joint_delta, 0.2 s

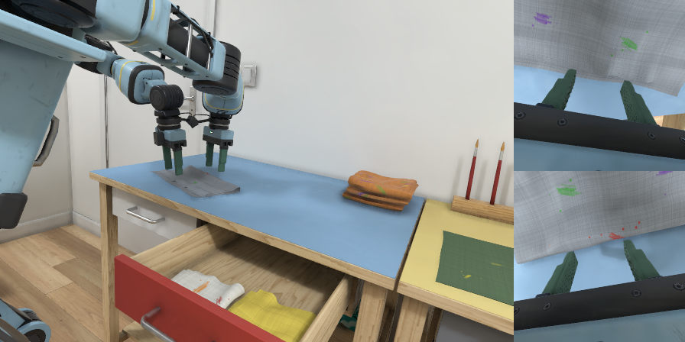R joints 101 -4 -97 41 88 -78 -119, 595 1 830, -3 1 -100, 25 97 0, 66. L joints 107 19 -109 100 74 -68 71, 463 45 828, 12 -3 -99, -25 -97 0, 64. Torso joints 442. Base. Camera -122 -685 1058, 79 57 -23, 60 -79 9

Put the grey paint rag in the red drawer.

R491497499494495507500500 L491496497492493505499500 B500500500
